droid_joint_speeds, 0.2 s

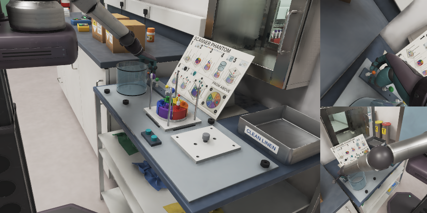R joints -69 92 -44 58 17 16 47, 571 433 837, 8 -12 -99, 98 19 6, 19, tips 15 30 125, 23 64 125, 7 63 125, -10 40 66, -21 39 59. Torso joints 855. Base. Camera 48 -814 1317, 39 81 -44, 91 -41 6

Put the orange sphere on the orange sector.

[0.03, 0.18, -0.04, -0.16, 0.02, 0.00, 0.10, 0.80, 0.000, 0.000, 0.000, 0.000, 0.000, 0.000, 0.000, 0.000, 0.000, 0.000, 0.000, 0.000, 0.000, 0.000, 0.000, 0.000, 0.000, 0.000, 0.00]
